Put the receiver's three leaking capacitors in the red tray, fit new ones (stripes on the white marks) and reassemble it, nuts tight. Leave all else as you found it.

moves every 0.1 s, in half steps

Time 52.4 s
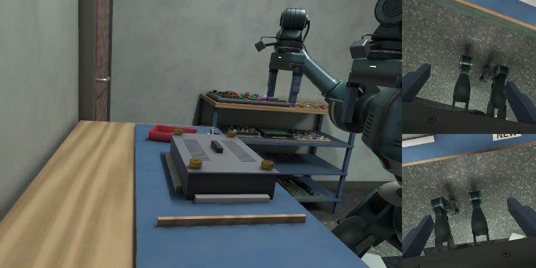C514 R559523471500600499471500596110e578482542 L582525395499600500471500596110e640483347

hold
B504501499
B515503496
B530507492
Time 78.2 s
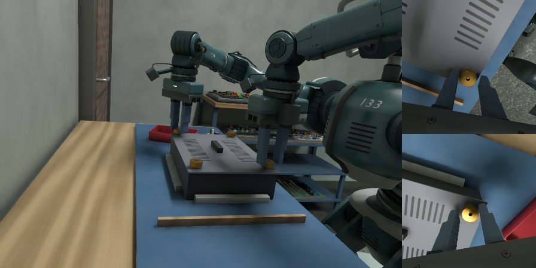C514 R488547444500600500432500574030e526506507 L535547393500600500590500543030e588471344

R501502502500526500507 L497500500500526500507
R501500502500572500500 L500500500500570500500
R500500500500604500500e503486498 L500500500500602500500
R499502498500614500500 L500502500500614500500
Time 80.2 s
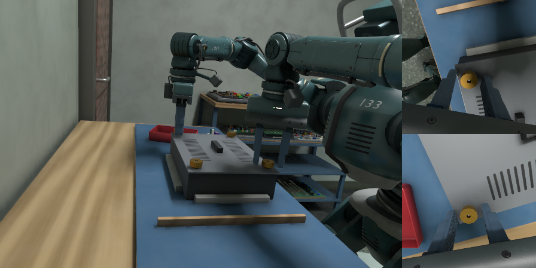C514 R488547444500600500499500400037e531492505 L535548393500600500405500530037e576499330

R500500500500614500500 L498500501500614500500
R500500500501614502500 L500500500500614500500
R500500500501614502500 L500502500500614500500e493518497
R500500500500614500500 L500500500500614500500
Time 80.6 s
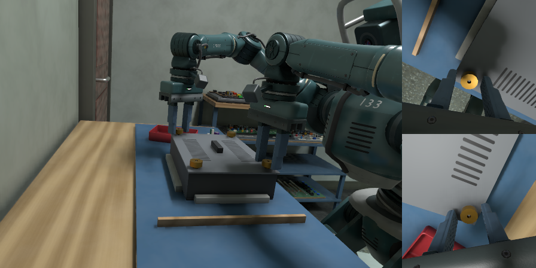C514 R488548444500600500424500435037e533488503 L535548393500600500460500592037e574503329

R500500500500614500500e512478486 L500500500500614500500
R500502500500614500500 L499502498500614500500
R500500500501614502500 L500502500499614498500e494514499
R501500502501614502500 L500500500499614498500
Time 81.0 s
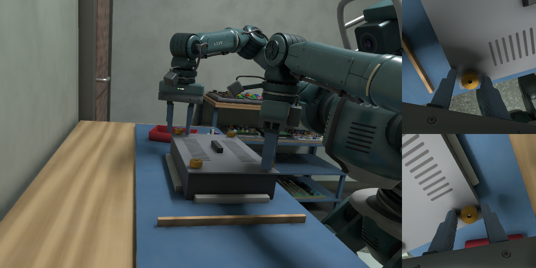C514 R488548444500600500401500515037e536484500 L535549393500600500543500590037e572507329

R500500500500588500463 L500500500500588500463
R500500500500542500500e507488490 L500500500501542502500
hold
hold
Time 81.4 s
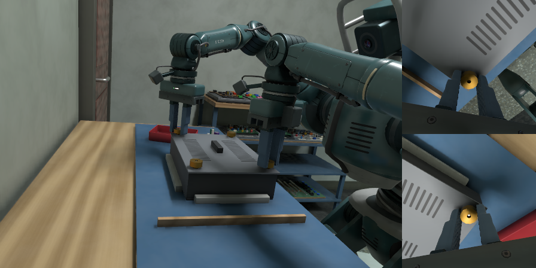C514 R488548444500600500415500553024e538481498 L535549394500600500576500565024e572509329

hold
hold
R500498500500474500500 L499500498498474501500
R502498499500428500500 L499500498498428501500
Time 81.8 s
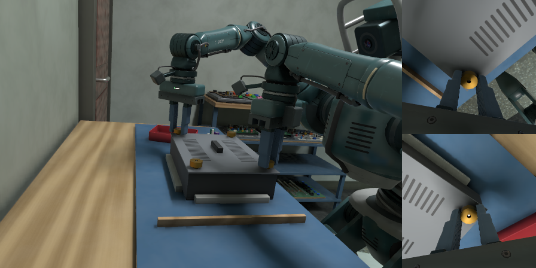C514 R488548444500600500408500540024e537482499 L535549394500600500566500575023e572509329

R502498499499396498500 L499500498500396500500e507478503
R502498499499386498500 L499498498500384500500
R502498499499384498500 L499498498497382500500
R502498499500386497500 L499498498499384498500
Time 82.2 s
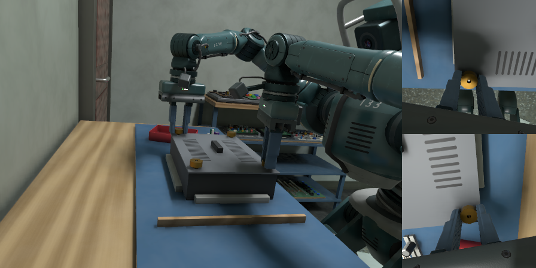C514 R488548444499600500409499458024e534486502 L535549394500600500487500599023e573505329

R502498499500386497500 L499498498500384500500e510476503
R502498499500386497500 L499498498498384501500
R502498499500386497500e492516506 L499498498498384501500
R502496499500386497500 L499498498500384500500
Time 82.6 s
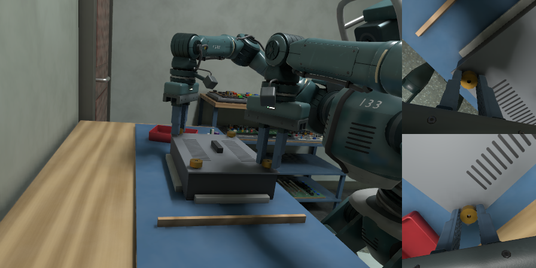C514 R488548444499600499472499404024e532490505 L535548394500600501417500555023e575501330

R502496499500384497500 L499498498499382498500e509474506
R502496499500386497500 L499498498499384498500
R502496499500386497500 L500498500499384498500
R502496499502386499500 L500498500499384498500
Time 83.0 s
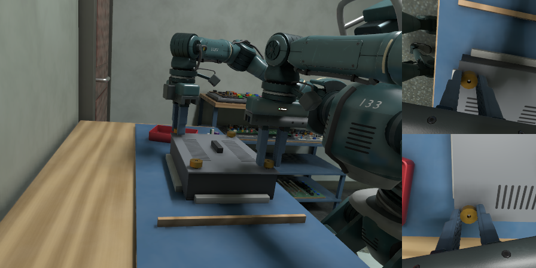C514 R488548444500600499554500416024e530495506 L535548394500600500404500474023e577497330

R502496499502386499500e494510499 L500498500499384498500e510472507
R502496499502384499500 L500498500499382498500
R502496499502386499500 L500498500500386500500
R502496499502384499500 L500498500500384500500e511472509
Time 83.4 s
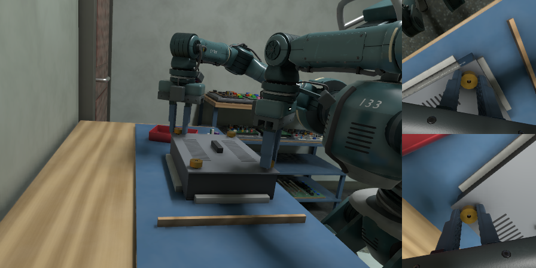C514 R488548444500600500599500486024e529498507 L535548394500600500458500409023e579491332

R502494499500386497500 L500498500500386500500
R502494499499384498500 L500498500500384500500
R502494499499386498500 L502498499500386500500e513470515
R502494499500386497500 L502498499499386498500
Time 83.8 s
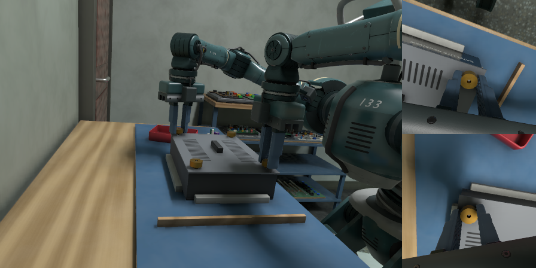C514 R488548444500600500575500567024e527502507 L535548394500600500542500409023e582485334

R502494499500386497500e498506497 L502498499499386498500
R502494499500386497500 L502498499499386498500
R502494499500384497500 L502498499499384498500
R502494499500384497500 L502498499499384498500e516464526
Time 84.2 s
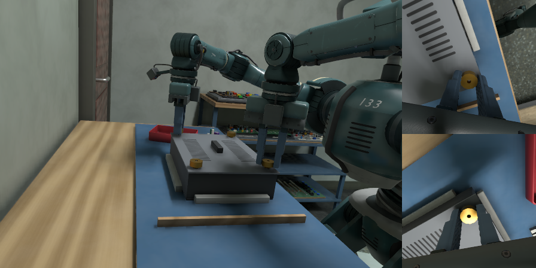C514 R488548444499600500499500600024e527504507 L535548394499600501596501472023e584479337

R502492499500386497500 L502498499499386498500
R502492499502384499500 L503498500499386498500
R502492499500412500500 L502498499499412498500
R502494499500456500500 L502498499499456498500
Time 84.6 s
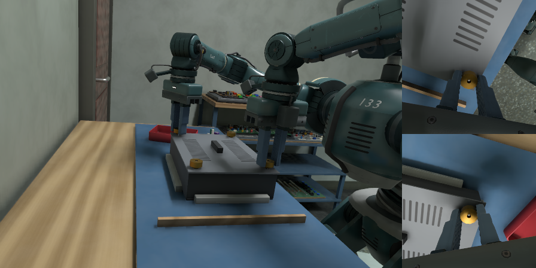C514 R488548444500600500434500575024e526507507 L535548394499600500591501542023e588472343

L502498499499488498500
hold
hold
R502492499500500500510 L502498499499502498510
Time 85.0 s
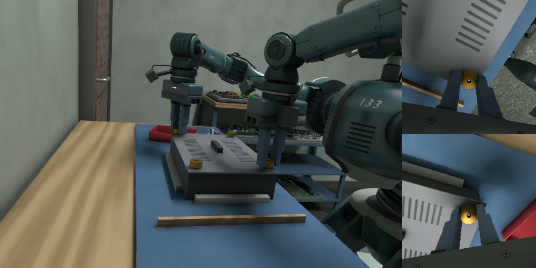C514 R488548444500600500433500574024e526507507 L535548393499600500590501544024e588472343

R502492499500500500507 L502498499499502498507
hold
hold
hold
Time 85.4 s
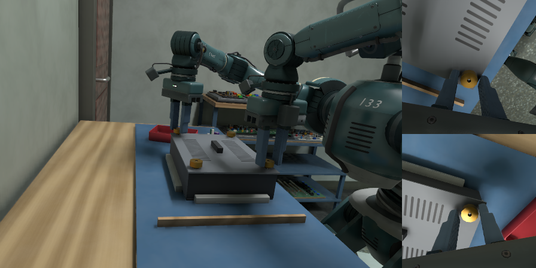C514 R488546444499600500432500574031e526506507 L535548393500600500590500543030e588472344

R503500500502500499500
R500504500502526499507 L498500501500526500507
R498504501500572500500e503492500 L500500500502570499500
R498502501500604500500 L500500500502602499500
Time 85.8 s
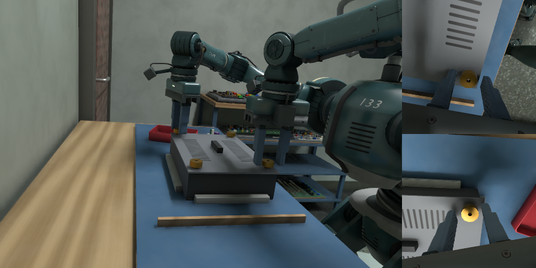C514 R488547444500600500461500592038e526505507 L535548393500600500599500511037e586474342

R501500502500612500500 L500500500501614502500
R500502500500614500500e504486499 L500500500501616502500e488530479
R500502500500614500500 L500500500500614500500
R500500500501614502500 L498500501500614500500
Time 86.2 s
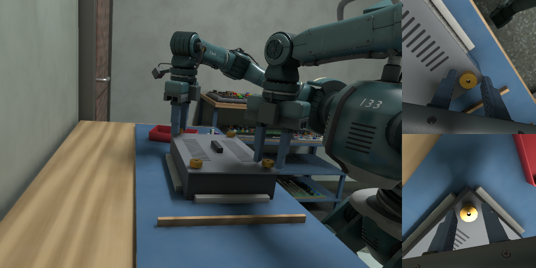C514 R488547444500600500544500590038e527503507 L535548394500600500572500431037e583481337

R500500500501614502500 L500500500500614500500
R500500500500616500500 L500500500502614499500e490526485
R500500500500614500500 L500500500502614499500
R500500500500616500500e506482498 L500500500501616502500
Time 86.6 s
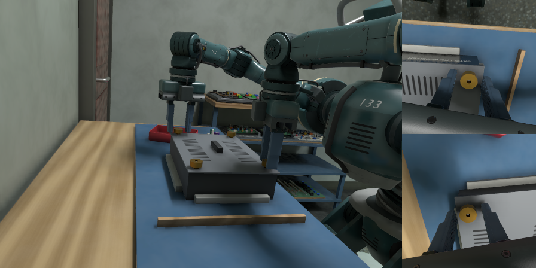C514 R488547444500600500597500524038e528501507 L535548394500600500495500400037e580487333

R500500500501614502500 L499500498501612502500
R500500500501612502500 L500500500500612500500
R500502500500612500500 L498500501500614500500e491522494
R500500500500616500500 L500500500500616500500
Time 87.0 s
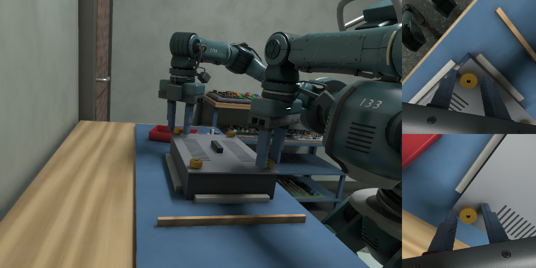C514 R488547444501600500582499443038e529497506 L535548394500600500421500438037e578493331

R500498500501616502500e509478496 L500500500500616500500
R500500500501614502500 L500500500500614500500
R500500500501614502500 L500500500500614500500e492520496
R501502502500616500500 L500502500500614500500
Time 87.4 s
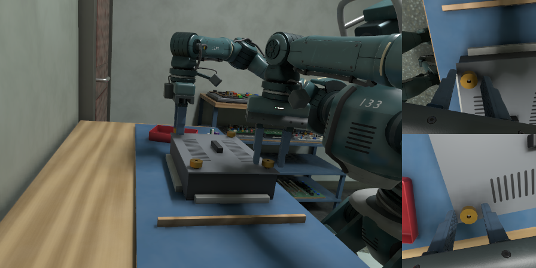C514 R488547444500600500510500400038e531493505 L535548394500600500402500520037e576498330

R500500500500614500500 L500500500500614500500
R500500500501614502500e511478492 L500500500499614498500e492518499
R500500500501614502500 L500500500499614498500
R501500502501614502500 L500500500500614500500
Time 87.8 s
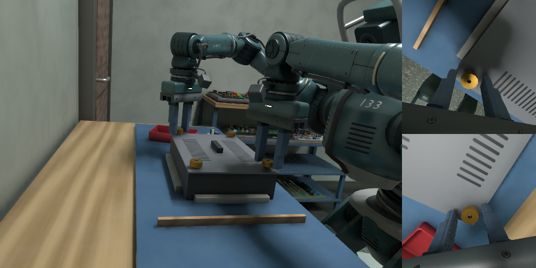C514 R488547444500600500432500427038e533489504 L535548394500600500450500587037e574502330

R498500501500616500500 L500502500500616500500e493518497
R500500500500614500500 L500502500500616500500
R500500500501614502500 L500500500500616500500
R500500500501614502500e516474484 L500500500499614498500e493516500
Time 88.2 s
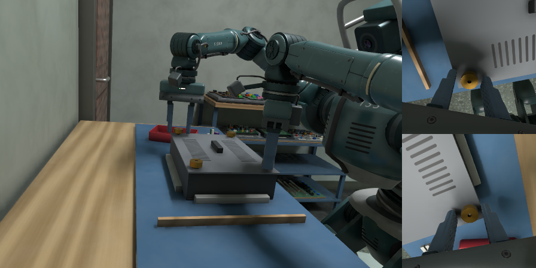C514 R488547444500600500400500504038e535485502 L535548393500600500533500594037e572507329

R500500500500614500500 L500500500499614498500
R500500500500590500463 L498500501500590500463
R500500500500544500500 L498500501500542500500
R500500500 L500500500500510500500
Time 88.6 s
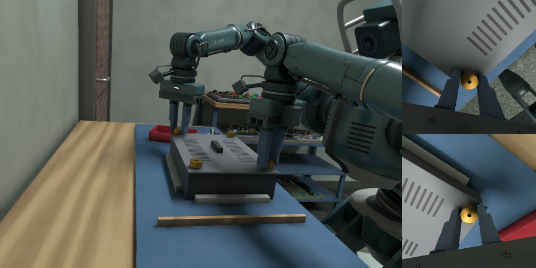C514 R488547444500600500415500553023e537482499 L535548394500600500576500566024e571510329

hold
hold
hold
R502500499500474500500 L499500498500474500500
R502500499500428500500 L499500498500428500500e507484500
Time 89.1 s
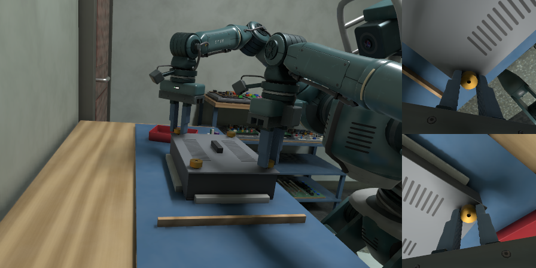C514 R488547444500600500412500547022e537482499 L535548394500600500571500570023e571510329

R502500499499396498500 L499500498500396500500
R502500499499386498500e489518513 L499498498500384500500
R502500499499384498500 L499498498500382500500
R503500498499384498500 L499498498498382501500e510476500
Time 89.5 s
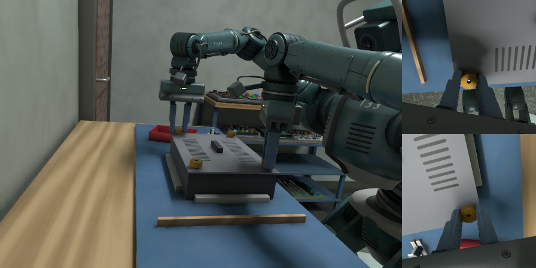C514 R488547444499600500405499468022e535486502 L535548394501600500498500600023e573506329

R503500498500384497500 L500498500498384501500
R503498498500384497500 L500498500500384500500
R504498499500382497500 L500498500498382501500e510476500
R504498499500384497500 L500498500498384501500
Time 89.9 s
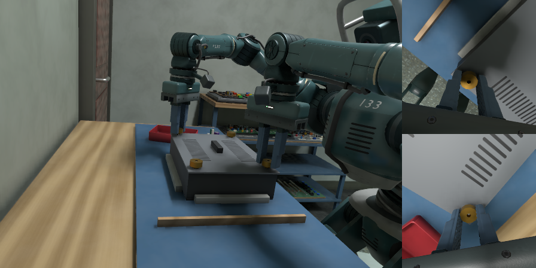C514 R488547444499600500461499408022e532490505 L535548394500600500423500564023e575501330

R504498499500384497500 L500498500500384500500
R504498499500384497500 L500498500500386500500e509476506
R504498499502384496500 L500498500498386501500
R506498501502382496500e494512499 L500498500499384498500
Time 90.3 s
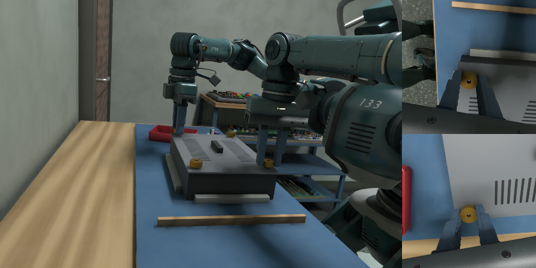C514 R488547444499600499545500411022e530495506 L535548394500600500402500482023e577497330

R506498501500386497500 L500498500499386498500
R506496501502384499500 L500498500499384498500e511472509
R504496502503382498500 L500498500499384498500
R504496502503382498500 L500498500499384498500
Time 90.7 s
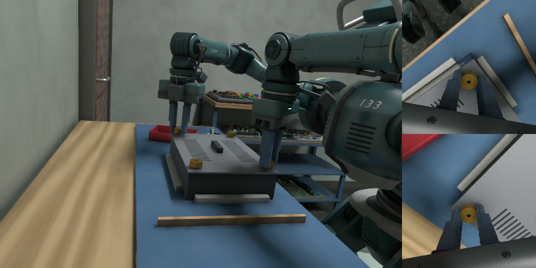C514 R488547444500600499597500475022e529498507 L535548394500600500448500414023e579491332

R503496500502384499500 L500498500500384500500
R503496500502386499500 L500498500500386500500e511470512
R501496502502382499500 L500498500499384498500
R501496502502384499500 L500498500499386498500
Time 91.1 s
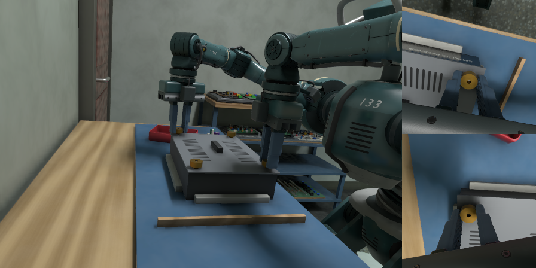C514 R488547444500600499582501558022e527501507 L535548394500600500531501405023e581486334

R501496502502384499500e498506497 L500498500499384498500e513468518
R500496500502386499500 L502498499499386498500
R500498500499386498500 L500498500498386501500
R500500500499384498500 L500500500497384500500
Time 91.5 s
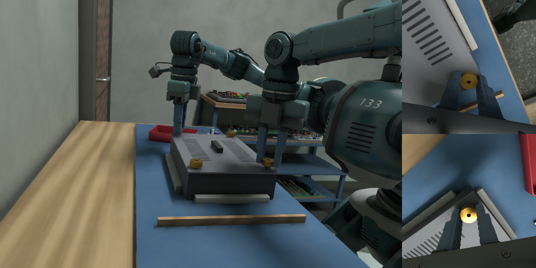C514 R488546444500600500509500600022e527503507 L535547394499600500593501462023e584479338

R500500500500386500500 L503500500499386498500e516466526
R500500500500386500500 L502500499500386500500
R500500500500412500500 L502500499500412500500
R500500500500458500500 L502500499499458498500
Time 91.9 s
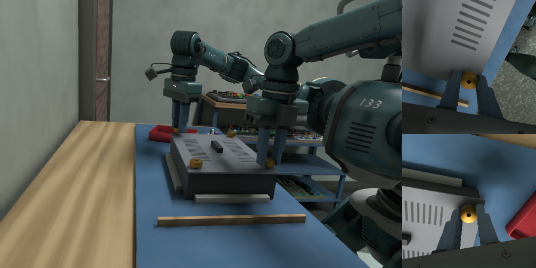C514 R488547444500600500436500577022e526506507 L535547394499600500592500539023e587473343

R502500499500488500500 L502500499499490498500
hold
hold
L502498499
L502496499
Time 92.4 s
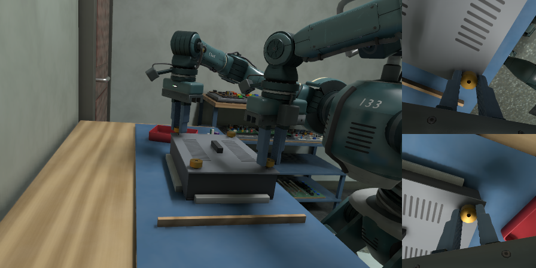C514 R488547444500600500432499573022e526506507 L535547394500600500590500543023e587472343

hold
L502496499
hold
hold
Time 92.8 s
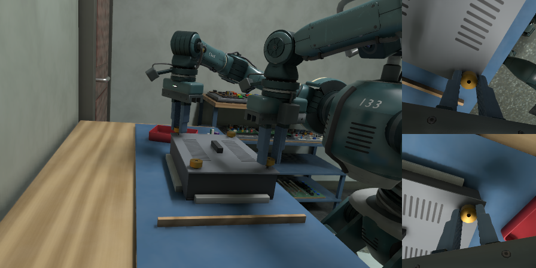C514 R488547444500600500432499573022e526506507 L535547394500600500590500543023e588472343

R497484500500514500500 L497488500500508500500
R492472499500532500500 L489476498500518500500
R478474501500562500500e506480484 L463478492500544500500
R463488504500590500500e505482479 L435490487500570500500
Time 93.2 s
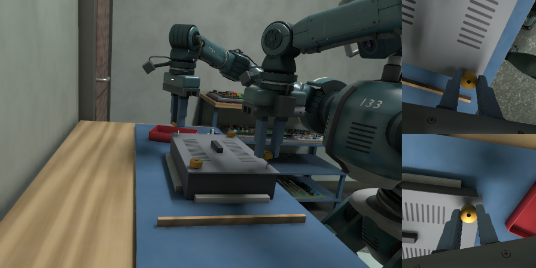C514 R486542444500600500452500588022e526504505 L532543393500600500596500527023e586474343

R456494507501604502500e503488476 L414498485500582500500
R457498506501604502500 L405498484501582502500
R459506504500606503500 L401498482501582502500
R461514503500608503500 L398500481501584502500
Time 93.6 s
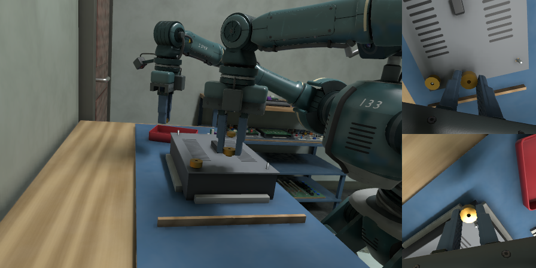C514 R477542445500600500529500596022e526502499 L512543389501600500594499467023e573483345

R466524504501606502500 L401502482501584502500
R473532504500604500500 L402504483501584502500
R482536503500604500500 L405516484501582502500
R488540501501606502500 L414534485500582503500
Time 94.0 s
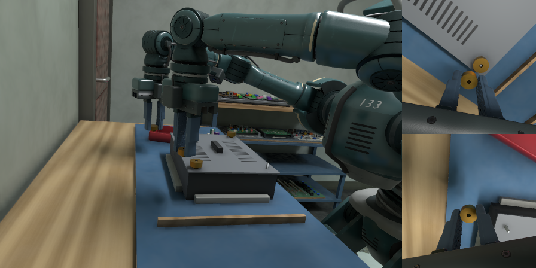C514 R471549446501600500589499546022e525505495 L491544385501600501557500418023e560494355

R494542499501606502500 L439558490500584503500e462548537
R498542501500608503500 L462576495500584503500
R501542502500606503500 L483572497501584502500
R501542502500602500500 L494558499501582502500
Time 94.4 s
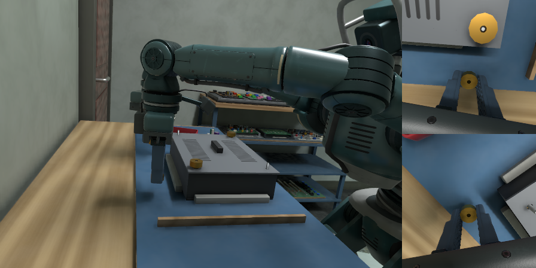C514 R470558446500600500595500468022e525508497 L482559383501600500498500400023e553504359

R500534500500578500500e498506501 L500538500501558502500
R500524500500552500500 L501524502501534502500
R502512499500526500500 L500510500500518500500
R500504500500508500500 L500504500500506500500
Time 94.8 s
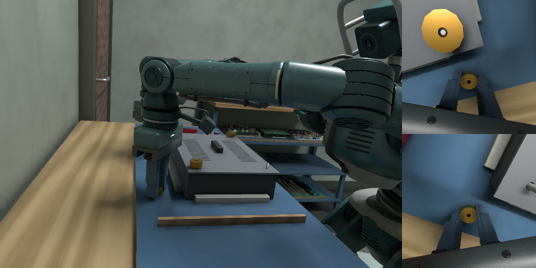C514 R470563446500600500573500432022e524510497 L482564383500600500468500405023e553507358

hold
hold
R500502500500500500516 L499504498500498500515
hold
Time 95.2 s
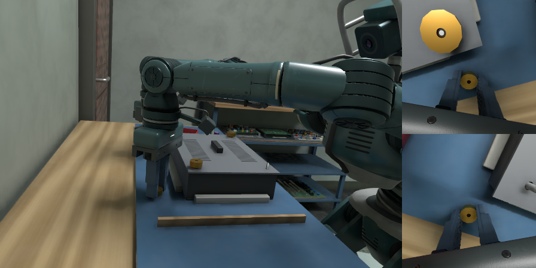C514 R470563446500600500573500432024e524510497 L482564383500600500467500405029e553507357

L500502500
hold
hold
hold
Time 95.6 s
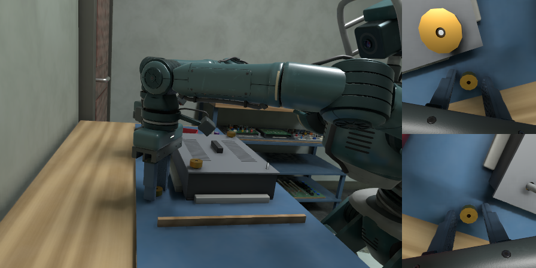C514 R470564446500600500573500432038e524510498 L482565383500600500468500405038e553508357

R500484500500506500500 L500484500500512500500
R500464500500518500500 L500466500500530500500
R503442500500540500500 L500458500500562500500
R507428500500562500500 L500458500500590500500
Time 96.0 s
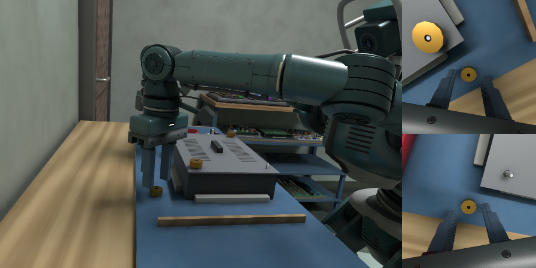C514 R471554446500600500557499418038e525506497 L482558383500600500439500421038e553506358

R516420501501574502500 L501460502500602500500
R530420504501576502500 L503458500500602500500
R551432506500576500500 L504458499500604500500
R567450509500576500500e525450546 L506460501500604500500
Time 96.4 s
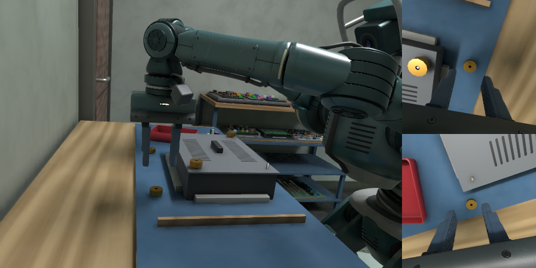C514 R479539447500600500504500400038e529497500 L483549383500600500401500486038e554504359

R579474508500574500500e528454554 L508462501500602500500e505482504
R587490509500576500500 L511460502500604500500e507480500
R590498510499576498500 L517464503500604500500e507486493
R590500510499576498500 L520468503500604500500e511486487
